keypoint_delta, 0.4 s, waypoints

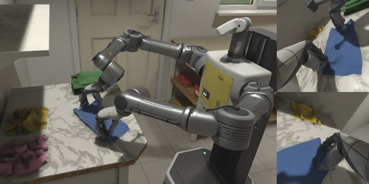R -194 637 973, -2 100 0, -93 -2 37, 59, tips 12 13 134, 25 88 136, 7 89 135, -11 89 131. L -97 627 781, -7 100 2, 97 7 -25, 0, tips 18 -47 133, 25 -60 135, 6 -58 134, -11 -54 132. Base. Camera 1457, 2 49 87, 100 -5 0

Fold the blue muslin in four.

R500502500504500498496500502t499499501i500499500m500500500r500500500 L499499500502500499502500499t500491497i498508497m500501500r500499500 B500500500
